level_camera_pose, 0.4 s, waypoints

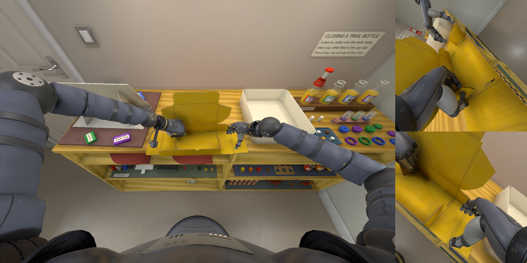R 175 554 392, -19 98 -7, -25 2 97, 78, tips 15 0 125, 21 93 125, 4 93 125, -13 94 122, -27 92 108. L -100 588 438, -2 95 31, -100 0 -8, 0, tips 20 -33 107, 20 -47 104, 7 -45 62, -10 -43 56, -22 -41 51. Base. Head 0 52. Camera 1460, 0 78 62, 100 0 0
R544639348481598493475502597078t500500500i500500500m500500500r500500500l500500500 L475647360498595531400500492000t500500500i500500500m500500500r500500500l500500500 B500500500 E500500

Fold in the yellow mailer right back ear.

R550635359471595486457500590078r500499500l500502499 L474651359498595531400500493000t500483488i504517488m500500501l501501501
